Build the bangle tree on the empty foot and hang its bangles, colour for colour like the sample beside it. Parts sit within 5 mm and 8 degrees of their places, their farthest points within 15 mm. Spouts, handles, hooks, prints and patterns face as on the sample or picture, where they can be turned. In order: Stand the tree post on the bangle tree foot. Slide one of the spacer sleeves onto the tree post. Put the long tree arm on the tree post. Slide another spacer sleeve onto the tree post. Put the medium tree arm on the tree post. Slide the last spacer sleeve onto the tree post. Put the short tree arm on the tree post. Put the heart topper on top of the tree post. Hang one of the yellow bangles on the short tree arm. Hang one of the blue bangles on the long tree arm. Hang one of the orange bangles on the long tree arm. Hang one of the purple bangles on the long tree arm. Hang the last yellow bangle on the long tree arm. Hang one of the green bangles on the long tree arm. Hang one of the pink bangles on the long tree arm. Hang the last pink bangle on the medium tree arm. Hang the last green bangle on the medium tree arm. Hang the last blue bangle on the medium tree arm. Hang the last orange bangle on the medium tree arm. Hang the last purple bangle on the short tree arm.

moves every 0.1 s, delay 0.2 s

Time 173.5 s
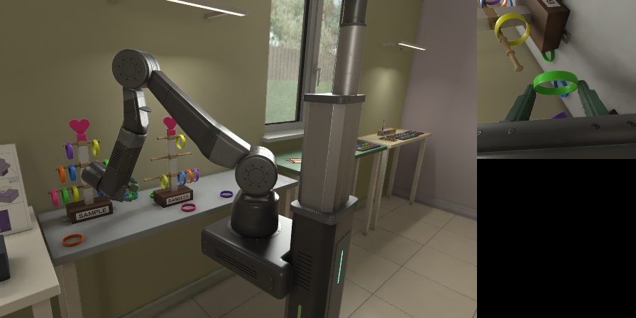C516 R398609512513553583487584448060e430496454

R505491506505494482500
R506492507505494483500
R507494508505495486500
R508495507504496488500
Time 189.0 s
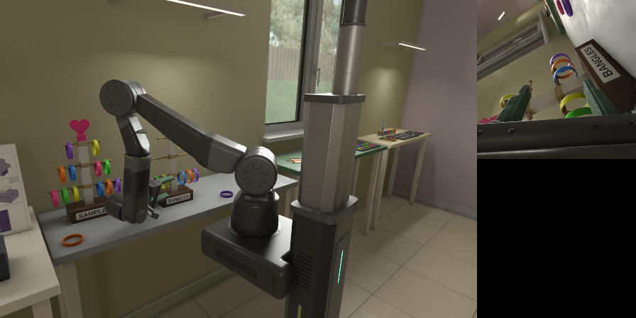C516 R436606518551502586464592518076e418516458

R540502520503512515500
R539503521502511515500
R539504522502511515500
R538505522503511515500
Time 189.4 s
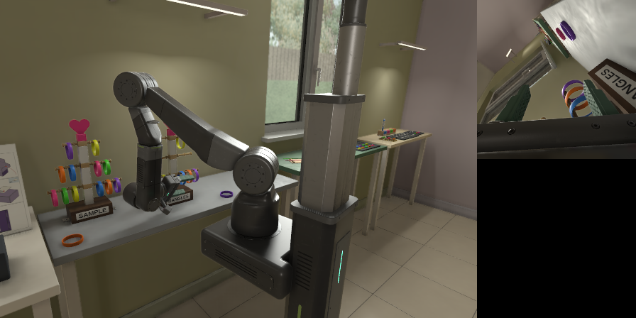C516 R452606526563512576449581529076e423510470

R537505522503511515500
R537504522503511515500
R537505522502511515500
R537505522502511515500
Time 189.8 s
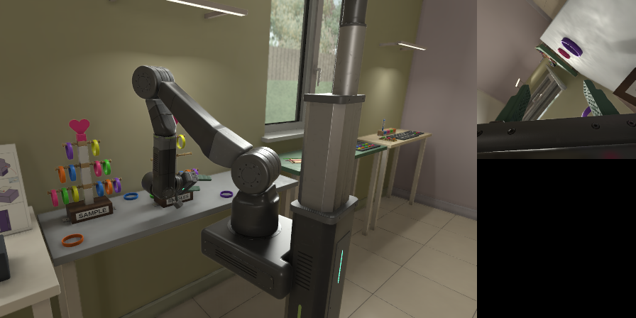C516 R468609536571525566438567541076e432505485

R536505522503512515500
R535505523503512515500
R534506523503511515500
R533505524503511515500
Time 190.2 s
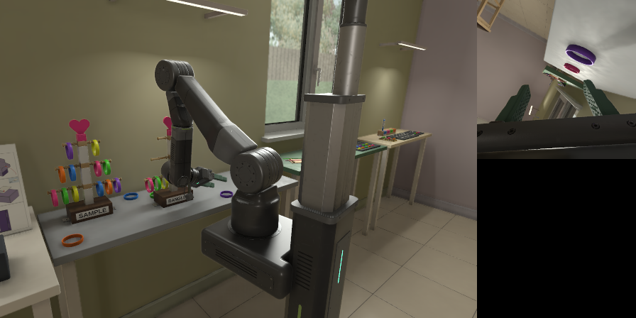C516 R483611546574539554434551555076e445500500

R531505525503511515500
R529505526503511515500
R528504527503511515500
R526504529502512514500
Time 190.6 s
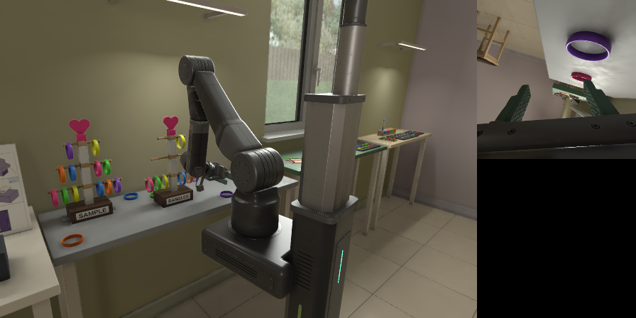C516 R497614557572553544434534567076e462495512

R522504531502512514500
R519504533503513514500
R517504534503513513500
R515505534502513513500
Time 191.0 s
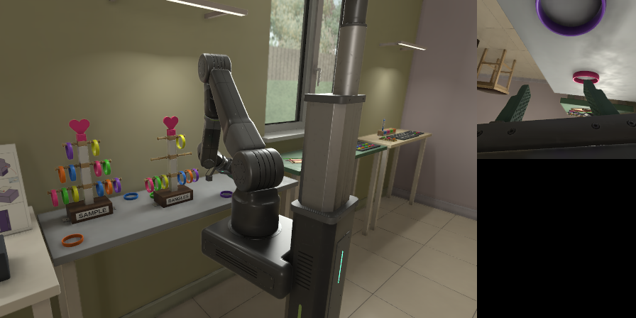C516 R507616570566567533442518579076e477492519

R514505534502513513500
R512504532503512512500
R510503528503511510500
R507502521502508508500
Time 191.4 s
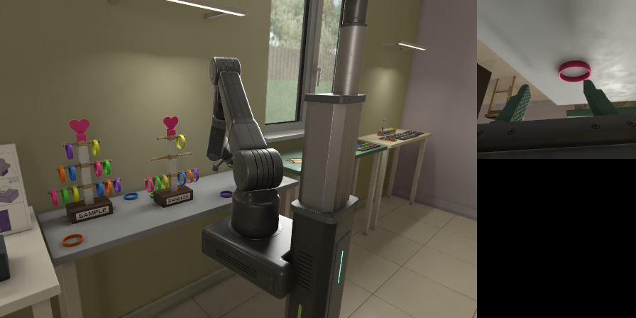C516 R513618585558578523457506590076e486494525

R505501514501505505500
R503500507501503503500
hold
R500499500
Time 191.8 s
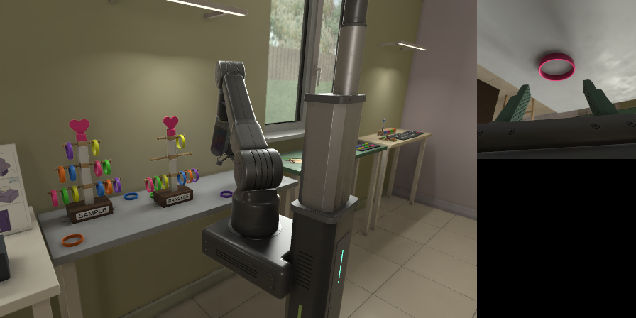C516 R516620594552584518466500594076e490497529

R500499499
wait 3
R499498498
hold
R499499498
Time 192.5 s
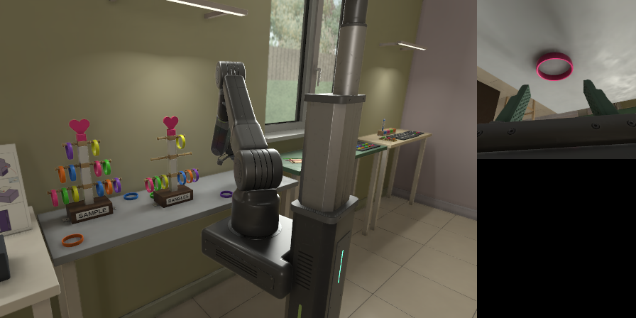C516 R516620594551584518467499594076e491497529

hold
hold
R502506499
R504513500
R505518500499500499500
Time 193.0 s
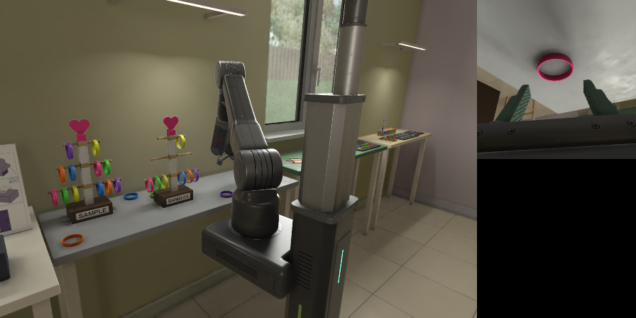C516 R516620594551584518467499594076e491497529

R505519500
R504515500
R503510500
R502504499
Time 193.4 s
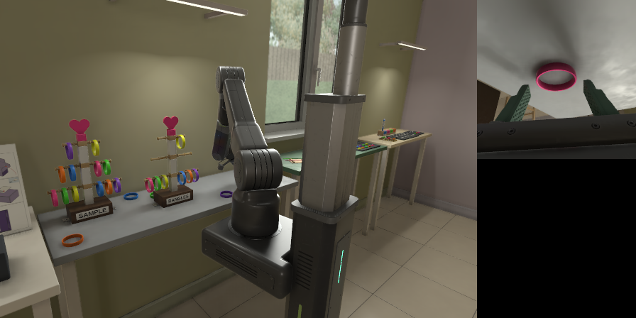C516 R518627594552584518467501594076e491502533

hold
hold
hold
R500499499500501500495
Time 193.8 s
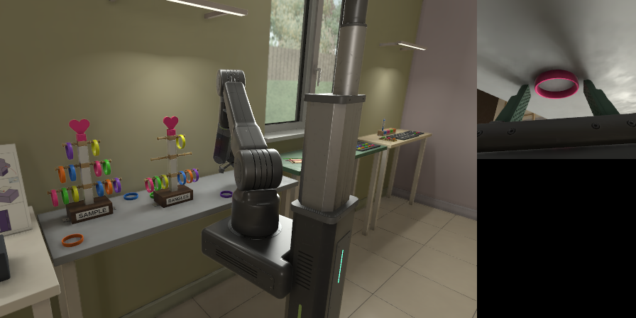C516 R519630595552584518467501594076e491504534

hold
hold
hold
R500499499
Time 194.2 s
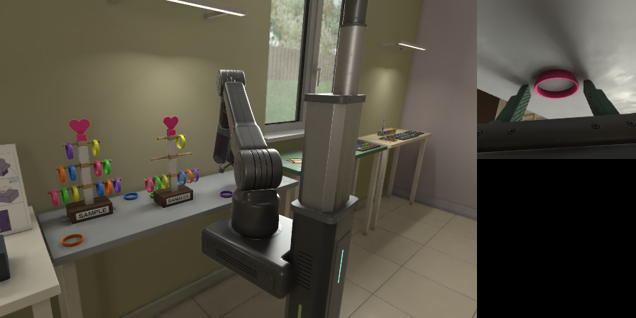C516 R519630595552584517468501595076e491505534

R500499499501500500495
hold
R500499499500500500495
hold
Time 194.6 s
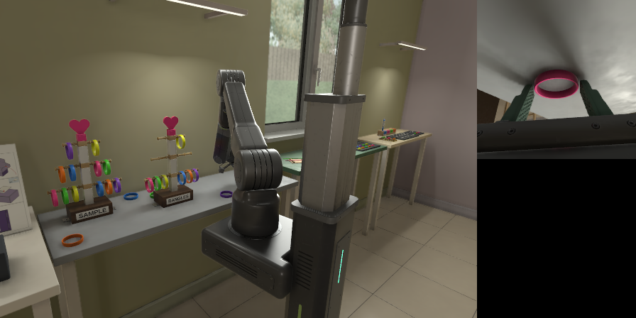C516 R519630595552584518468500595066e491505534

R500499499500500500495
hold
R500499499500500500495
R500494499
R499486498500499501500
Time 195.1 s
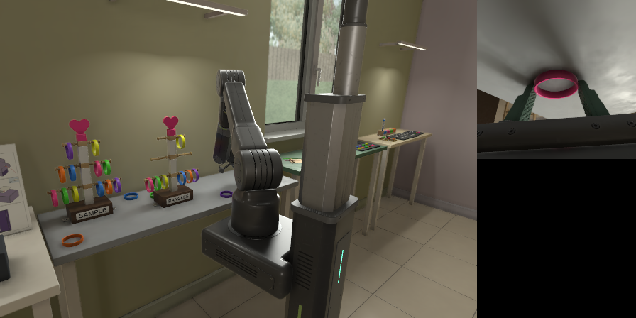C516 R519630595552584517468500595060e491505534

R493478495498499504500
R484474491495498510500
R475475487492498514500
R472480485490497516500
